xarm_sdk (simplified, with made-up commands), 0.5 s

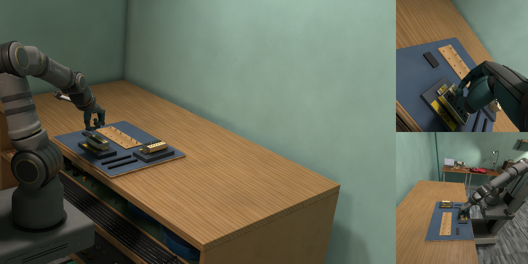R 396 250 72, 0 0 -100, 99 17 1, 0, tips 15 32 90, 16 44 92, 5 37 58. Base. Camera -618 -1243 843, 65 66 -38, 73 -67 10
arm.set_servo_cartesian([396.1, 249.8, 72.0, 179.7, -0.1, 99.9])
arm.set_gripper_position(0)
arm.move_thumb(15.0, 32.1, 90.5)
arm.move_index(15.9, 44.3, 91.9)
arm.move_middle(5.2, 36.8, 58.0)
base.move(0.0, 0.0, 0.0)

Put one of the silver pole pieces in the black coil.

arm.set_servo_cartesian([385.4, 249.2, 64.3, 179.9, 0.1, 99.8])
arm.move_thumb(15.0, 35.1, 88.5)
arm.move_index(15.8, 42.8, 90.5)
arm.move_middle(5.2, 36.8, 57.0)
base.move(0.0, -0.1, 0.0)
